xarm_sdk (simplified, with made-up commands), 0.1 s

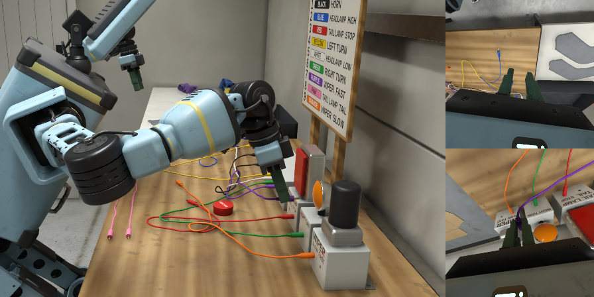R 496 -553 154, 34 -12 -93, 37 93 1, 10. L 366 393 217, 23 -14 -96, 50 87 0, 26. Base. Camera 78 -1334 519, 33 90 -30, 94 -33 3
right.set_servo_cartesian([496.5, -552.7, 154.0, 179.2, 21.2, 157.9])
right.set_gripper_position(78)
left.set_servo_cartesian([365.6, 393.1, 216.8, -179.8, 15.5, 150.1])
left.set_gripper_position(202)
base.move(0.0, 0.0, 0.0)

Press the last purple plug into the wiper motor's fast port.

right.set_servo_cartesian([496.5, -552.8, 154.1, 179.2, 21.2, 158.0])
right.set_gripper_position(3)
left.set_servo_cartesian([365.5, 393.3, 217.1, -179.8, 15.5, 150.1])
base.move(0.2, 0.0, 0.0)
